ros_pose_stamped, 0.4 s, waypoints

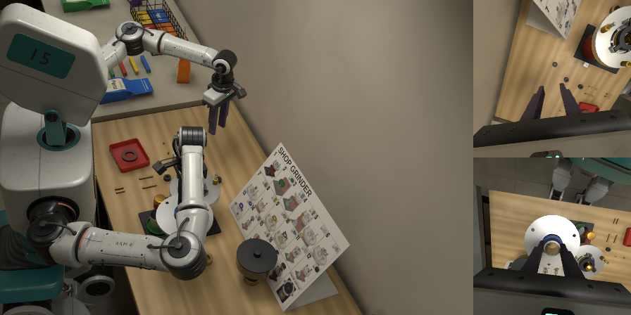R 379 -86 268, -1 0 -100, -17 98 0, 42. L 544 292 218, 0 0 -100, -77 -64 0, 40. Base. Camera 171 -1042 1434, 23 68 -70, 97 -21 12
right_pose: {position: {x: 0.3787, y: -0.0856, z: 0.2685}, orientation: {x: 0.087, y: -0.996, z: 0.000, w: 0.003}}
right_gripper: {position: 0.0415}
left_pose: {position: {x: 0.5440, y: 0.2915, z: 0.2184}, orientation: {x: -0.904, y: 0.427, z: -0.001, w: 0.001}}
left_gripper: {position: 0.0402}
base: {forward: 0.0000, left: 0.0000, turn_left: 0.000}

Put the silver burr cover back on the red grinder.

right_pose: {position: {x: 0.4095, y: -0.0014, z: 0.2892}, orientation: {x: 0.087, y: -0.996, z: -0.001, w: -0.001}}
right_gripper: {position: 0.0315}
left_pose: {position: {x: 0.5439, y: 0.2917, z: 0.2182}, orientation: {x: -0.904, y: 0.427, z: -0.002, w: 0.000}}
base: {forward: -0.0001, left: 0.0000, turn_left: 0.000}
